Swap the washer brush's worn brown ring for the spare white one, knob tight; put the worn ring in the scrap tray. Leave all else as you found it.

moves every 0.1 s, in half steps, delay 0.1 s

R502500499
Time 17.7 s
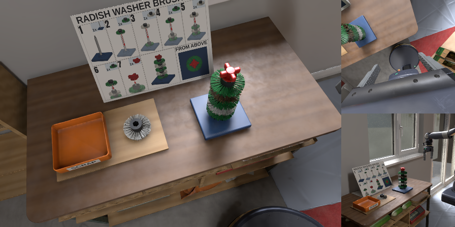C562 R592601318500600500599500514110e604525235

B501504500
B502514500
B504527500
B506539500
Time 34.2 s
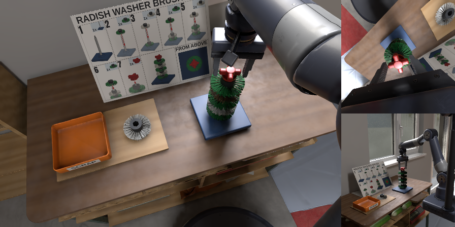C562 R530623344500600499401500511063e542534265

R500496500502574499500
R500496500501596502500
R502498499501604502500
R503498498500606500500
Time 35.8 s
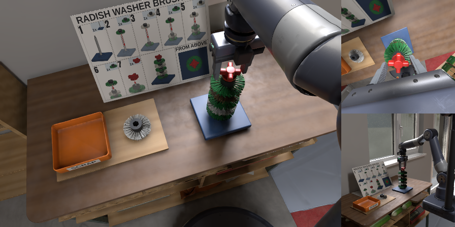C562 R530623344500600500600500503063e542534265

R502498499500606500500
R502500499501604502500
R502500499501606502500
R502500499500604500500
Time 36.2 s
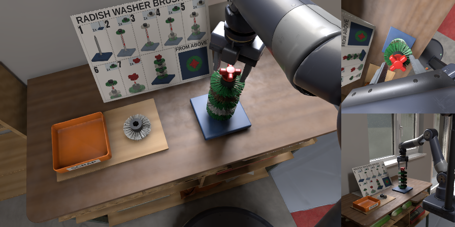C562 R530623344500600500579500439063e542534265

R502500499500606500500
R500498497501606502500
R500498497501604502500
R502498499500572500500
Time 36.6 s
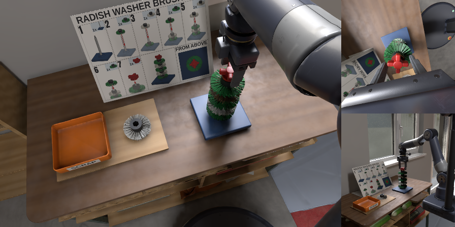C562 R530623344500600500502500400063e542534265

R502500499500530500500
hold
hold
R500498500500500500477
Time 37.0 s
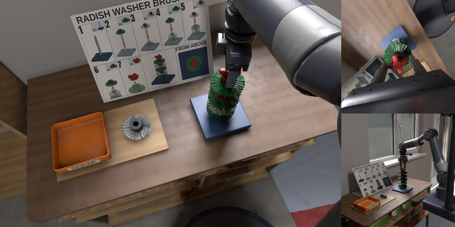C562 R530623344500600500489500401063e542534265

hold
hold
hold
R502500499500498500500
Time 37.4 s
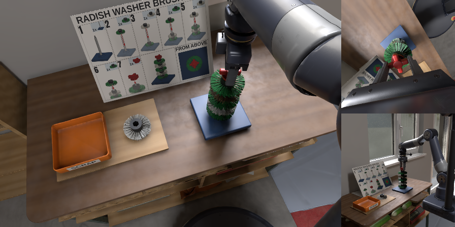C562 R530623344500600500489500401053e542534265

R502500499500468500500
R502498499500426500500
R502498499500402500500
R502498499500398500500
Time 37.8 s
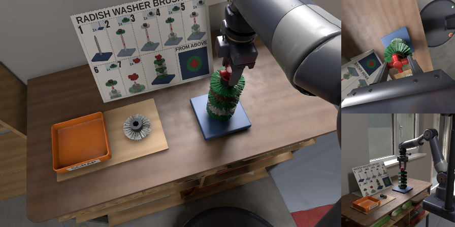C562 R530623344500600500534500406053e542534265

R502498499500396500500
R502498499500396500500
R502498499500394500500
R502498499499394498500
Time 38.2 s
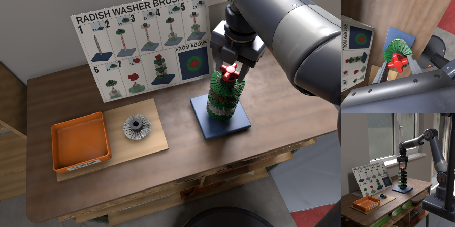C562 R530623344499600500590501457053e542534265

R502498499499394498500
R502498499500396497500
R502498499500396497500
R502498499500394497500
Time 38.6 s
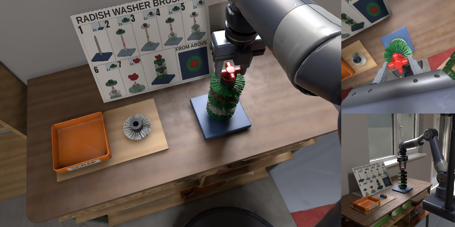C562 R530623344499600500594501533053e542534265

R502496499502394499500
R502496499502396499500
R502496499502396499500
R502496499502396499500
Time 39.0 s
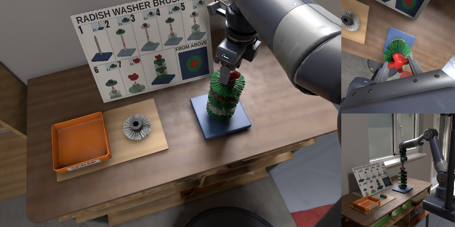C562 R530623344499600499543501590053e542534265

R502496499502396499500
R500496497502394499500
R500496497502394499500
R500496497502394499500
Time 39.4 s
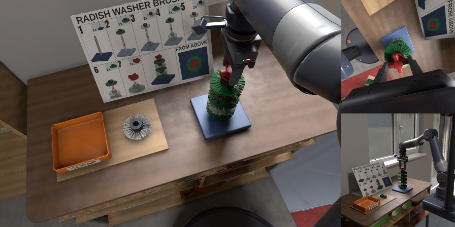C562 R530623344500600499467501594053e542534265

R500496497502394499500
R500496497502394499500
R500496497502394499500
R500496497502396499500
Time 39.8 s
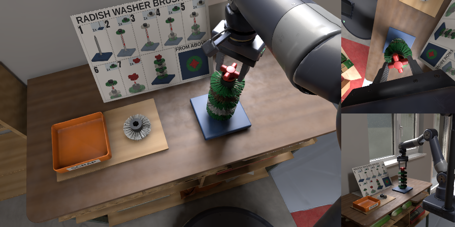C562 R530623344500600499410500543053e542534265

R500496497500426500500
R500496497501468502500
hold
hold
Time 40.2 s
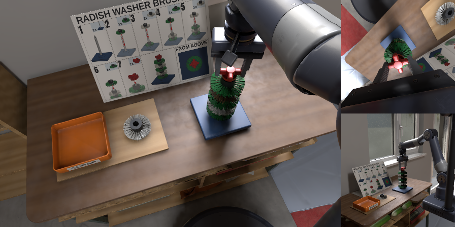C562 R530623344500600500401500510053e542534265

R500498497500500500500
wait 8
R500498497500500500510
hold
hold
